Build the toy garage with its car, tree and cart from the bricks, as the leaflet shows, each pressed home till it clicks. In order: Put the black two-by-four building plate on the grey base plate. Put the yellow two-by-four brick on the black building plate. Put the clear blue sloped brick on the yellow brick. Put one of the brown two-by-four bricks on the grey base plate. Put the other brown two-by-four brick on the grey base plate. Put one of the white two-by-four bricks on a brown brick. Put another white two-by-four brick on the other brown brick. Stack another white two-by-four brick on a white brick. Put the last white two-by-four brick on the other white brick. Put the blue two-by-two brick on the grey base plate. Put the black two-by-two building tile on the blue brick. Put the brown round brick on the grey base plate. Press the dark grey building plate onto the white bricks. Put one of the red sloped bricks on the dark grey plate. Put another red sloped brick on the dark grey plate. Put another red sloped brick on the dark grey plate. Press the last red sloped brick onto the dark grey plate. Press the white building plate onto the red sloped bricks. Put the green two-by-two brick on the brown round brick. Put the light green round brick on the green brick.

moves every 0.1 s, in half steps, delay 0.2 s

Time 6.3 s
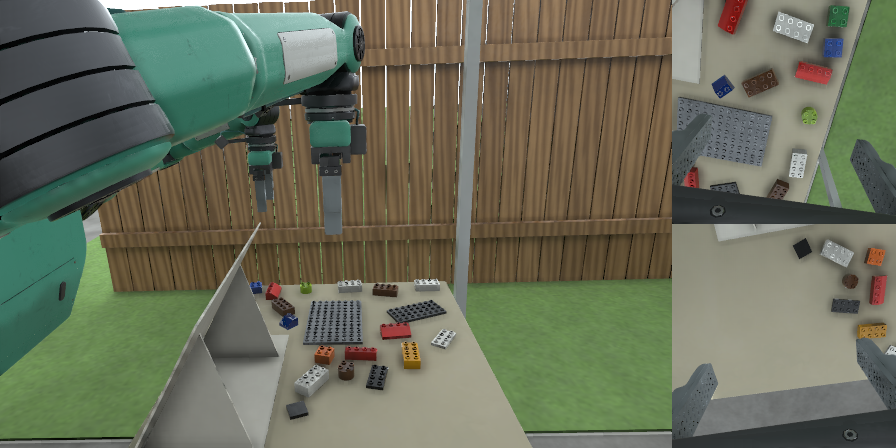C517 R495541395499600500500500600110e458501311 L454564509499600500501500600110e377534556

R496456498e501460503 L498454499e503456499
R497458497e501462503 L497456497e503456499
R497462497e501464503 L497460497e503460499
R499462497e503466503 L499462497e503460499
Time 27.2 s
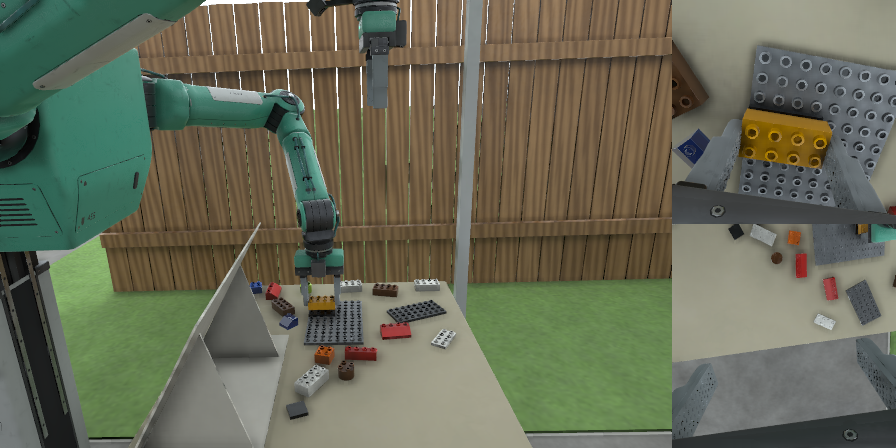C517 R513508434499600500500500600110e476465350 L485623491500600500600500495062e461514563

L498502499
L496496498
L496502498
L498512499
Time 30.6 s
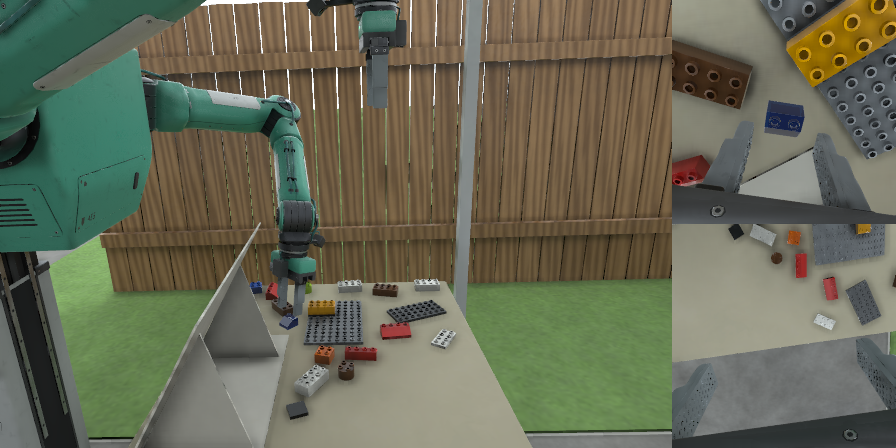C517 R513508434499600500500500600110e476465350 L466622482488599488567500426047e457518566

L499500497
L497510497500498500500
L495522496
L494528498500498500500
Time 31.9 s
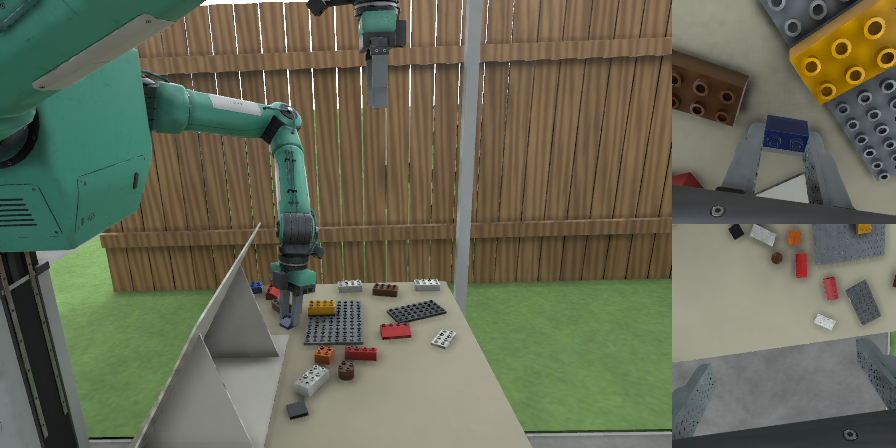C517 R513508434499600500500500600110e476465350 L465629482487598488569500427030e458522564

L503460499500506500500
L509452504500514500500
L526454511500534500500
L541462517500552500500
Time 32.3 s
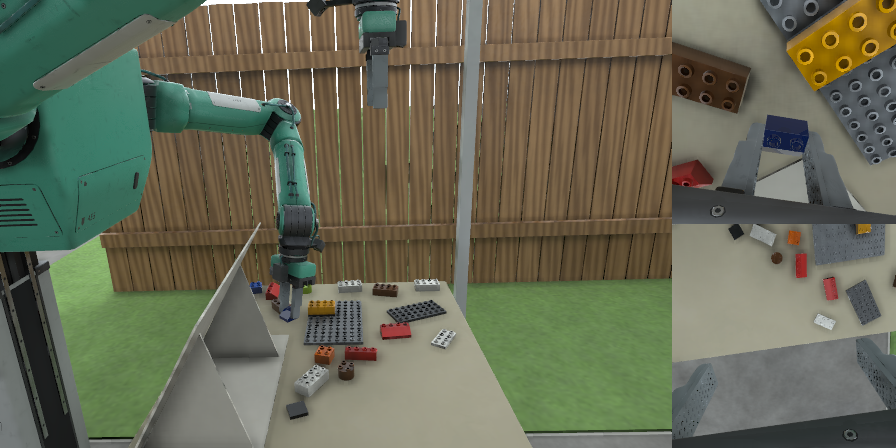C517 R513508434499600500500500600110e476465350 L466623482487598488567500425030e457519565

L551472523502564501500e520466484
L555480525503568499500e520472483
L551486523501564498500e522474479
L543492520500558500500e519482482
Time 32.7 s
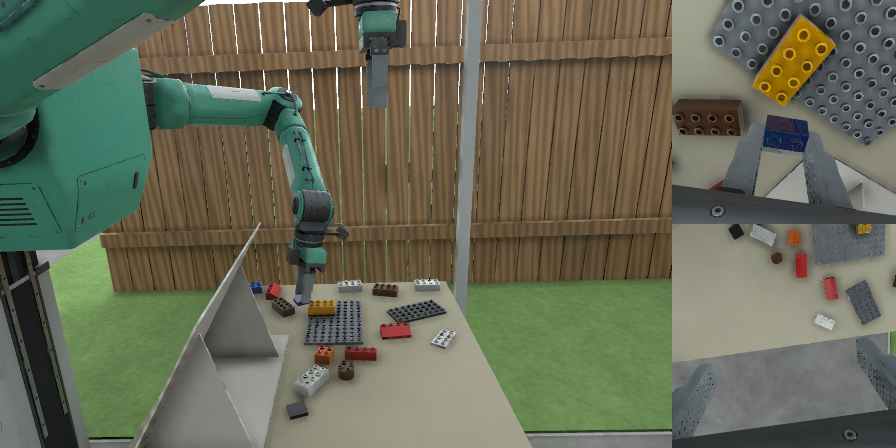C517 R513508434499600500500500600110e477465350 L475616486483598494534500406030e459512565

L531504515500540500500e512500486
L518516510501524498500
L505518504
L502512501500504500500
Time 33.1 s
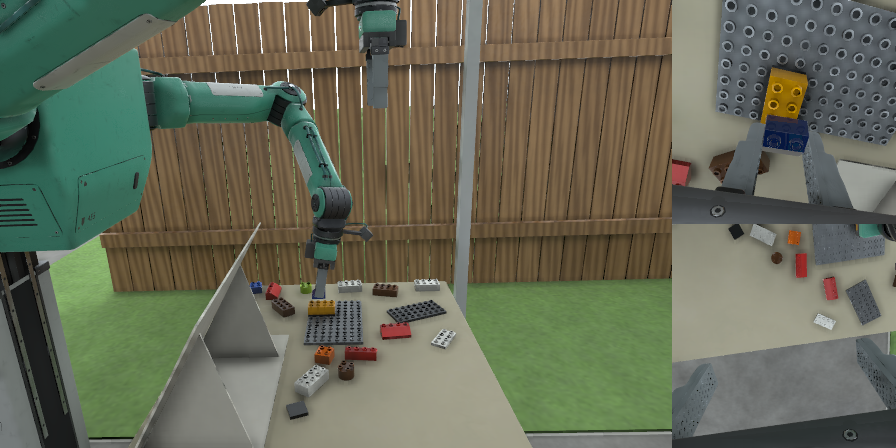C517 R513508434499600500500500600110e476465350 L484616490482598500499500400030e462508561

L499506497
hold
hold
L498498499
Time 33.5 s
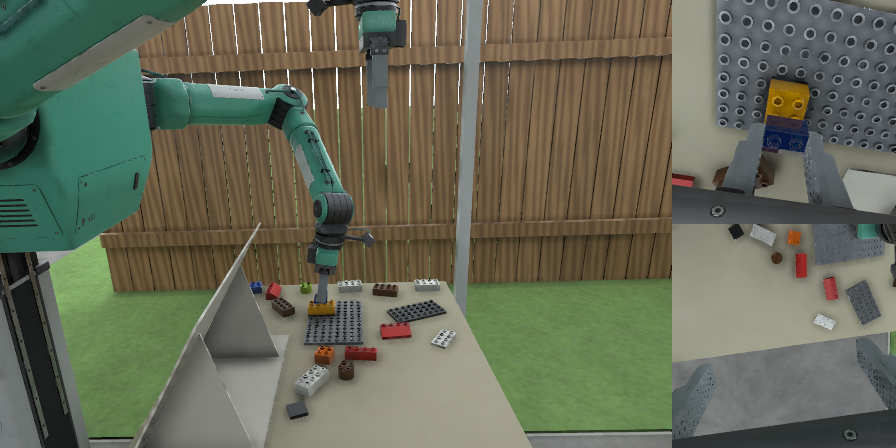C517 R513508434499600500500500600110e476465350 L484618491483598501495500400030e463510560

hold
L500502500
L501506503
L499510502
L496510500
L496502498
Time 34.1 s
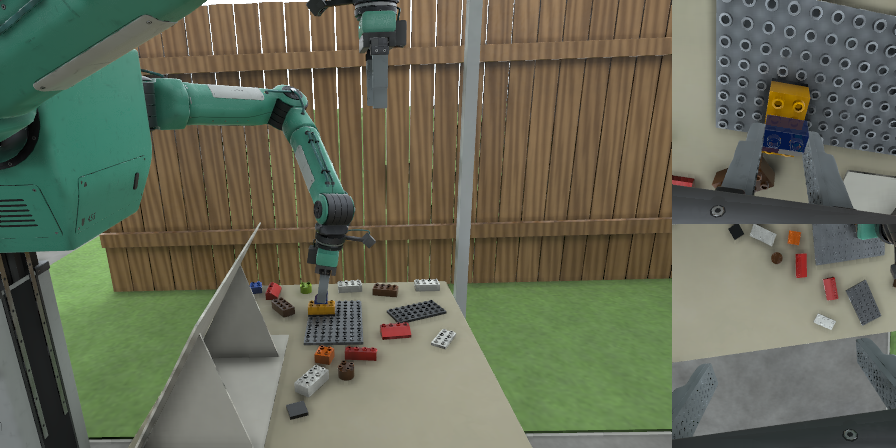C517 R513508434499600500500500600110e476465350 L485619491483598501496500400030e463511560

L496496498
L496502498
L498510499
L498514499
L496514498
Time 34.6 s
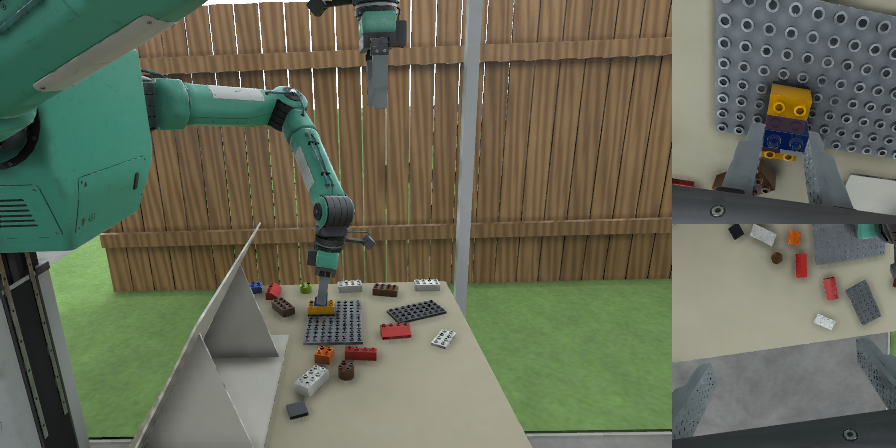C517 R513508434499600500500500600110e476465350 L485620491483598501496500400030e463512560

hold
hold
L498506499
L498502499500500500510
L498500499
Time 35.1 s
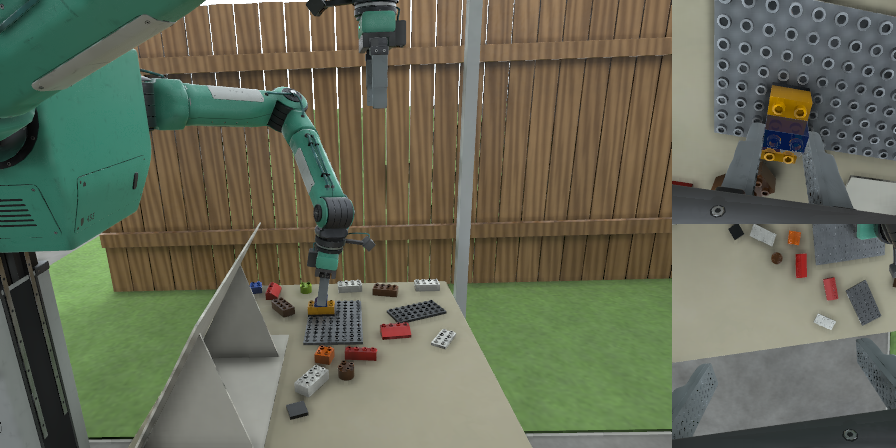C517 R513508434499600500500500600110e477465350 L485621491483598501496500400030e463512560

hold
hold
L496494498
L498484499
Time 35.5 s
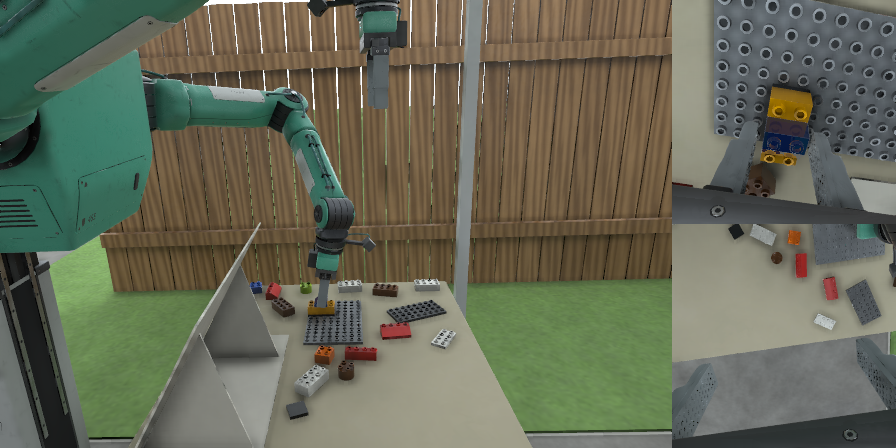C517 R513508434499600500500500600110e476465350 L485621491482598501496500400040e463512560

L500474500
L506466502e498478506
L514462508501502498500e498472506
L536472524500508494500
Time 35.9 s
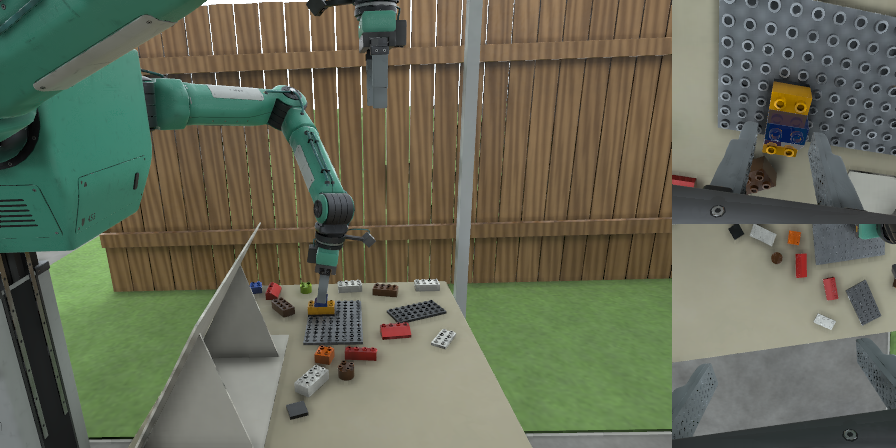C517 R513508434499600500500500600110e476465350 L485618491483598501496500400040e463511561

L559486540499510491500
L581502556499514491500
L595510564500516489507
L600514566499516487500e504506495
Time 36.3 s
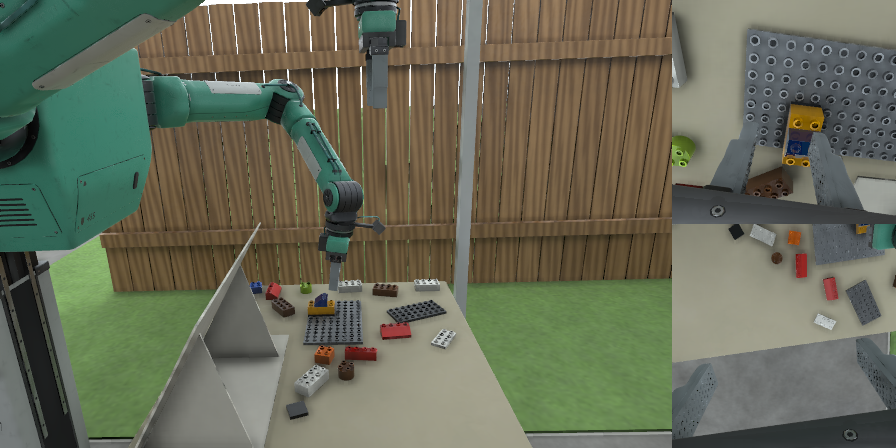C517 R513508434499600500500500600110e476465350 L494613498487599501490500400040e461507563

L598512565497516486500
L590510559498516488500
L574512551500514489500
L551516532499508491500
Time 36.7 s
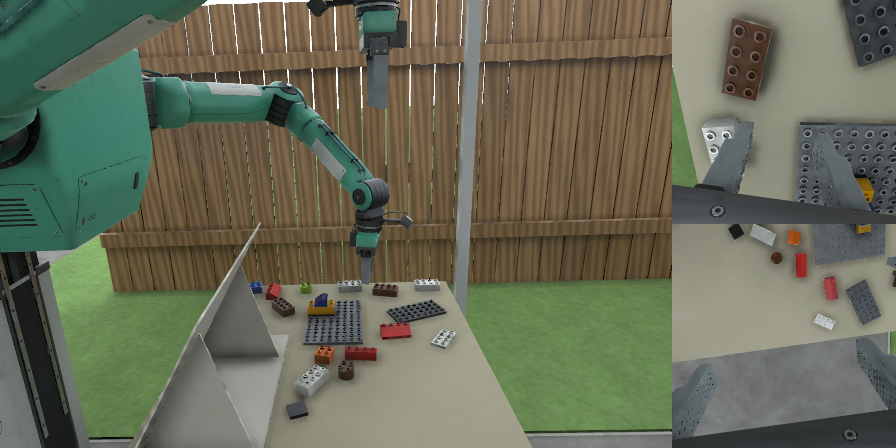C517 R513508434499600500500500600110e476465350 L516617512495600501478500402047e460508563

L527518518500504496500
L510516506
L502510501
hold
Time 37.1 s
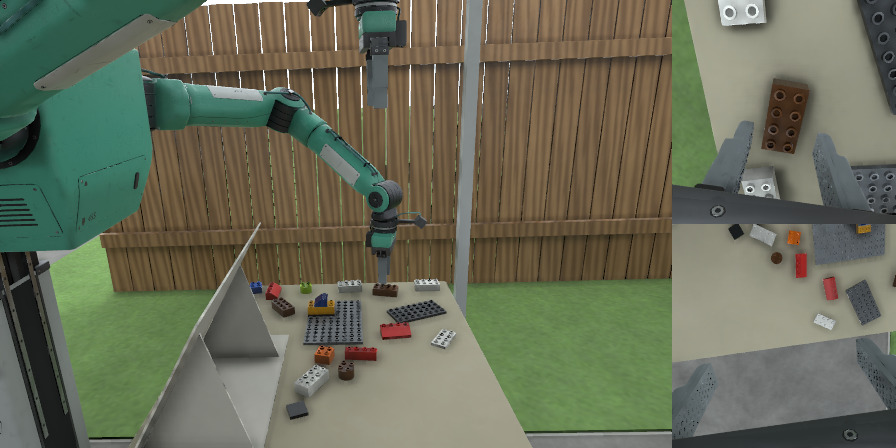C517 R513508434499600500500500600110e476465350 L526621518499600500473500404047e462513562

L498500499
hold
hold
L497510497
L496524494501502498500
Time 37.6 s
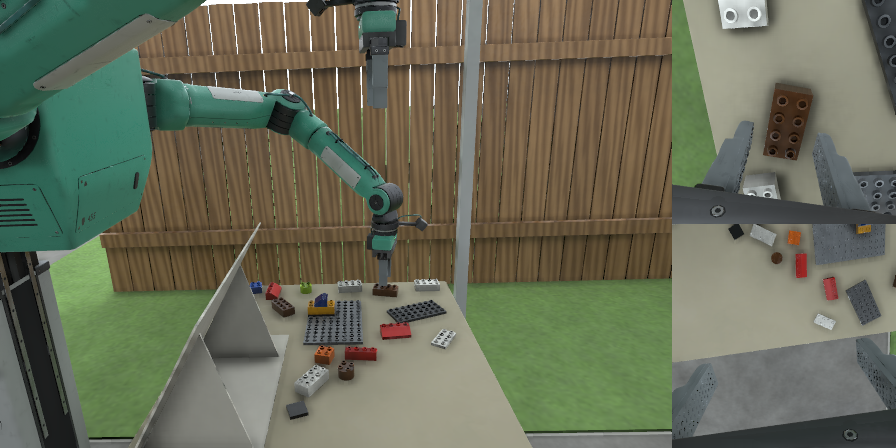C517 R513508434499600500500500600110e476465350 L526622518500600500473500404047e462513562

L495530496e511518485
L497526497e511516485
L498518499e507514488
L498510499500500500460e503512493
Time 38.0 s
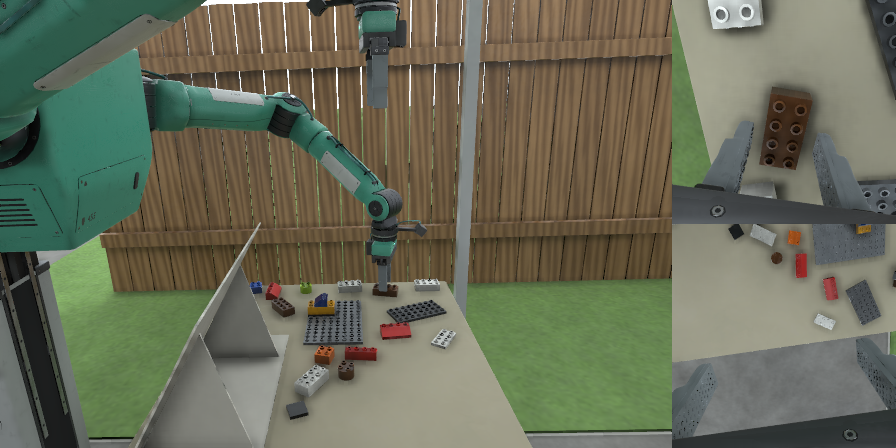C517 R513508434499600500500500600110e476465350 L526626518500600501472501404047e463515560

L498502499498500499460e505506493
L497500497500500500460e505504493
L499496497500500500490
L499494497500500500490
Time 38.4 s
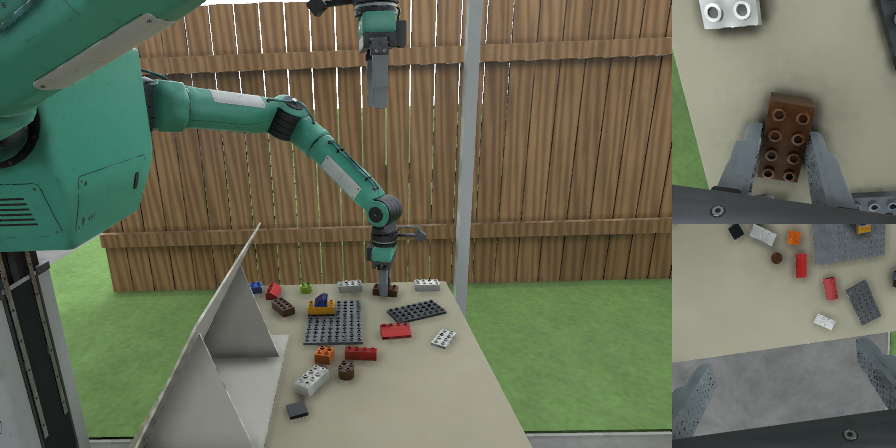C517 R513508434499600500500500600110e476465350 L526629518500600500472500404031e463517559

L498482499500500500490
L494468498
L484456491500496500500
L468454482500492500500
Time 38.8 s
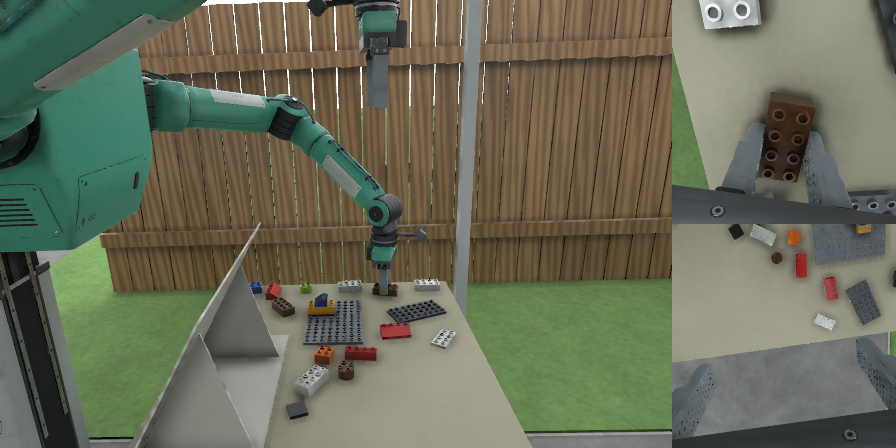C517 R513508434499600500500500600110e476465350 L526628518500600500472500404030e463516560

L439464466500486500500
L410480451500480500500e486476518
L396494443500476500500
L398504444500476500500
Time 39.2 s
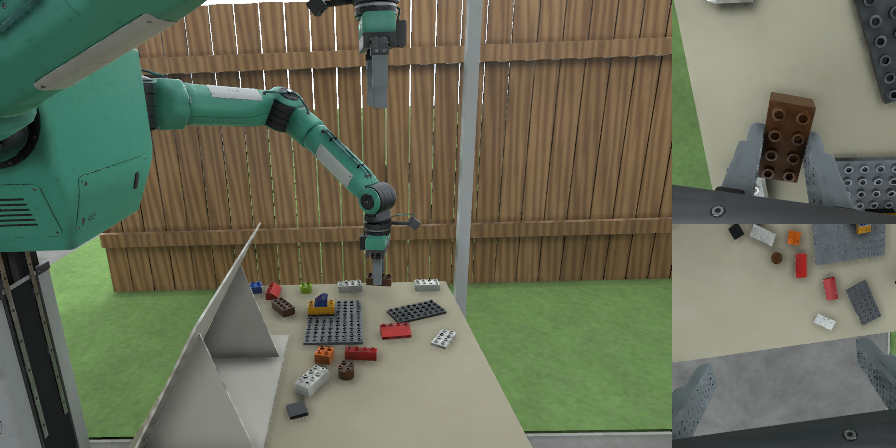C517 R513508434499600500500500600110e476465350 L516620513500600500479500402030e459510565

L421516456499480502500
L451524473499488502500e498526499
L477522488e496532500
L491516496500498500500e496528500
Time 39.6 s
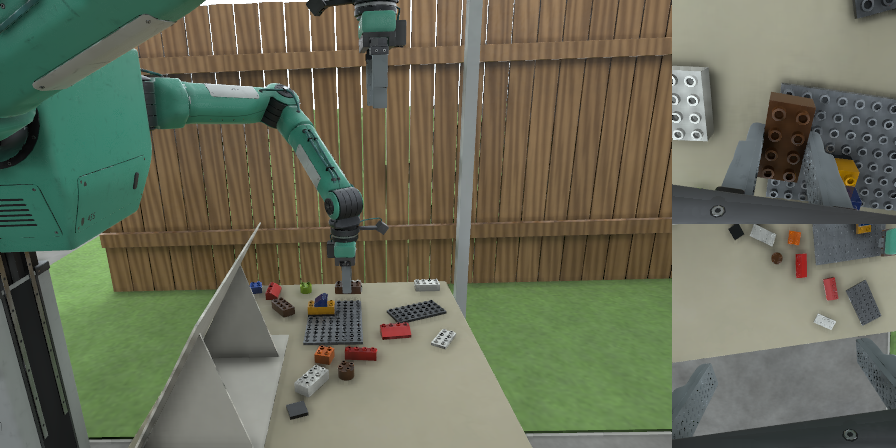C517 R513508434499600500500500600110e476465350 L498621503500600500494500400030e457511567

L498508499e498518499
Le504504495
hold
hold
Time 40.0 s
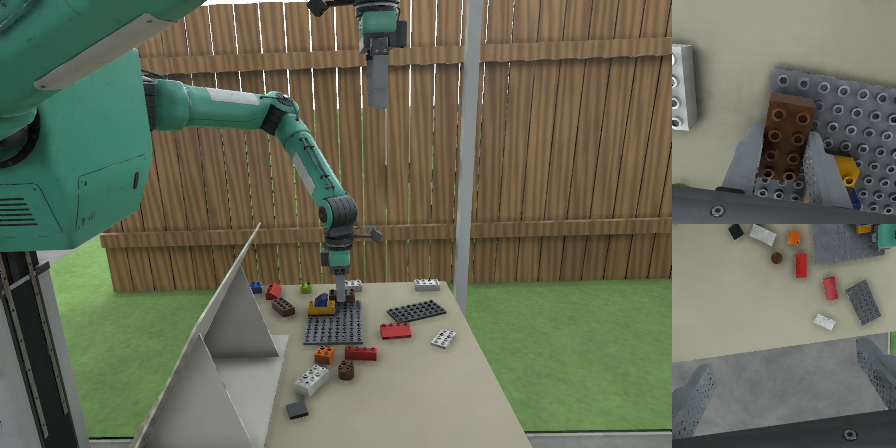C517 R513508434499600500500500600110e476465350 L496625503500600500496500400030e456515567

L498502499
L498506499
L498510499
L497510497
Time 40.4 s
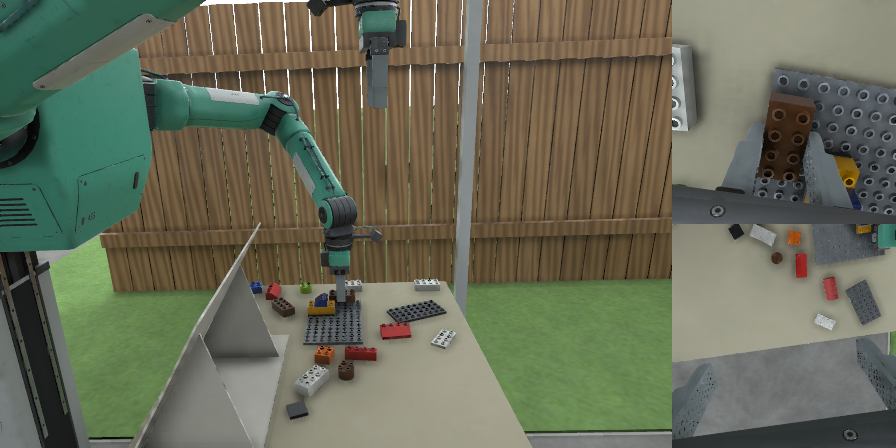C517 R513508434499600500500500600110e476465350 L497625503500600500496500400030e456515567

L497500497
hold
L498502499
L497512501
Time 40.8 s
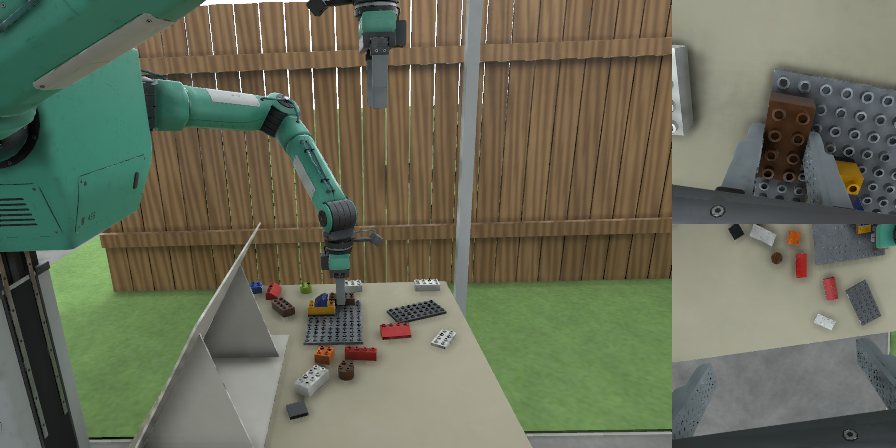C517 R513508434499600500500500600110e476465350 L496627502500600500496500400030e457516566

L497516501
L497522503
hold
hold
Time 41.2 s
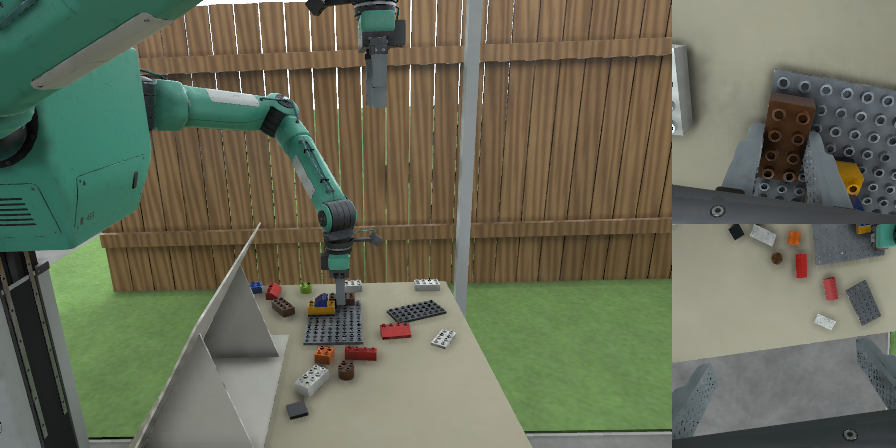C517 R513507434499600500500500600110e477465350 L496627502501600500496500400030e457516566

hold
hold
L497508501
L498502499502500501510
L498500499
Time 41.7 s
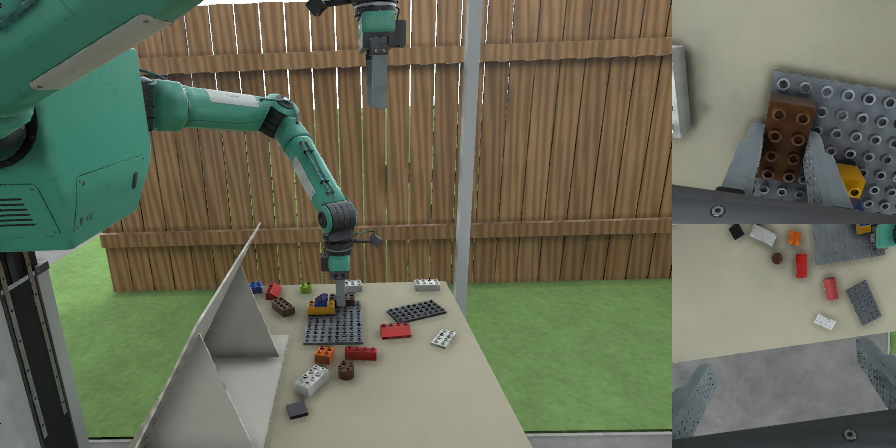C517 R513508434499600500500500600110e477465350 L496628502500600499496499400030e457517566

hold
hold
L497494497
L497482497
